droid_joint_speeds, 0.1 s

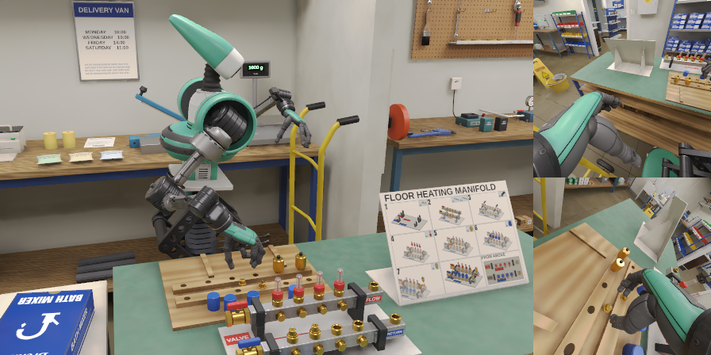R joints -41 1 93 114 83 -96 -67, -9 -551 84, 0 -1 -100, 100 -1 0, 44, tips 15 17 124, 24 76 125, 6 76 125, -10 40 66, -22 39 59. L joints 45 45 -33 129 89 -76 26, 336 22 263, -39 -38 -84, -66 75 -3, 96, tips 15 12 123, 21 -106 124, 4 -106 125, -13 -107 122, -28 -104 102. Torso joints 297. Base. Camera -313 -1709 724, 29 90 -31, 95 -30 1

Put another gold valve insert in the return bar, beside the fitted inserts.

[0.07, -0.07, -0.13, -0.11, -0.13, 0.12, -0.17, 0.60, 0.000, 0.049, 0.000, 0.002, -0.050, 0.002, 0.000, -0.050, 0.000, 0.000, 0.000, 0.000, 0.000, 0.000, 0.000, 0.00, 0.00, 0.00, 0.00, 0.00, 0.00, 0.00, 0.00, 0.000, 0.000, 0.000, 0.000, 0.000, 0.000, 0.000, 0.000, 0.000, 0.000, 0.000, 0.000, 0.000, 0.000, 0.000, 0.000, 0.000, 0.000, 0.00]
